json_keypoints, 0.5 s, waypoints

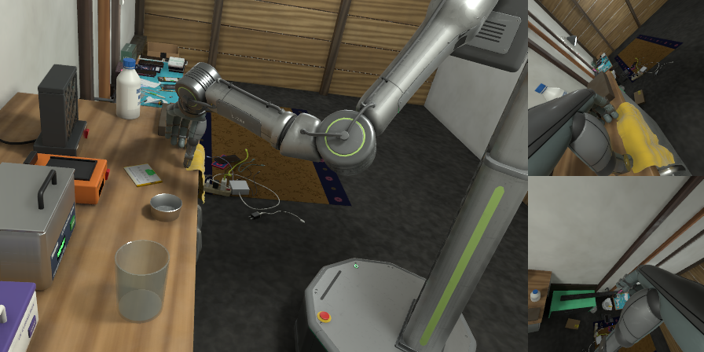R 672 -23 1725, 0 0 -100, 100 0 0, 114, tips 18 -13 147, 25 124 148, 5 125 149, -15 125 145, -33 123 122. L 583 445 818, 9 6 -99, -63 78 -1, 75, tips 19 -10 148, 25 -102 149, 5 -103 149, -15 -103 145, -32 -104 131. Camera -11 1275 1365, 36 -79 -50, -85 -49 17
{"right": {"points": [671.9, -22.5, 1845.1, 604.6, -22.6, 1725.2, 738.8, -22.8, 1725.0], "thumb": [17.7, -12.7, 147.0], "index": [25.1, 124.1, 148.4], "middle": [4.7, 124.7, 149.1], "ring": [-14.9, 125.1, 144.7], "little": [-33.4, 123.0, 122.4]}, "left": {"points": [573.0, 437.8, 937.0, 553.7, 481.5, 817.2, 613.1, 408.0, 818.1], "thumb": [18.8, -10.2, 147.8], "index": [25.1, -102.1, 149.0], "middle": [4.7, -103.0, 149.0], "ring": [-14.9, -102.7, 145.2], "little": [-32.3, -103.6, 130.7]}}

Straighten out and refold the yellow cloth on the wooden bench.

{"right": {"points": [673.5, -21.7, 1844.8, 606.1, -21.9, 1725.0, 740.2, -22.0, 1724.6]}, "left": {"points": [614.1, 458.7, 935.1, 590.5, 507.1, 815.5, 657.3, 424.8, 816.0], "thumb": [17.1, -2.2, 147.9], "index": [25.0, -108.2, 148.9], "middle": [4.7, -104.2, 148.8], "ring": [-14.8, -104.8, 145.2], "little": [-32.4, -105.0, 129.6]}}
